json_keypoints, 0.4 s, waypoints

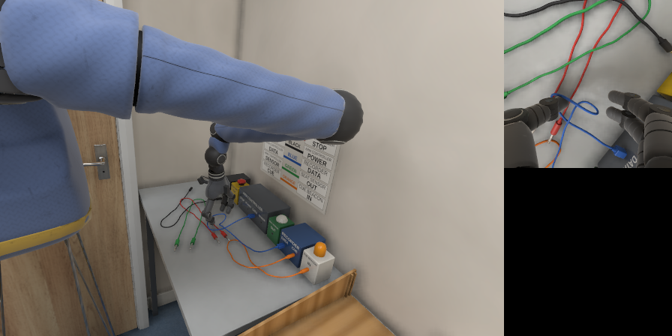R 620 68 36, 13 5 -99, 93 35 14, 64, tips 0 -44 170, 15 43 172, -15 43 172. Base. Camera 103 -672 612, 62 69 -37, 76 -64 9
{"arm": {"points": [604.2, 61.9, 154.4, 581.1, 53.2, 29.7, 658.8, 82.2, 41.4], "thumb": [0.0, -43.6, 170.3], "index": [15.2, 42.8, 172.1], "middle": [-15.2, 42.7, 172.0]}, "base": [0.0, 0.0, 0.000]}

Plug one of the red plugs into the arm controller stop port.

{"arm": {"points": [600.7, 62.9, 146.2, 577.4, 54.1, 21.5, 655.2, 83.4, 33.2], "thumb": [0.0, -44.2, 171.0], "index": [15.2, 42.7, 172.2], "middle": [-15.2, 42.6, 172.1]}}
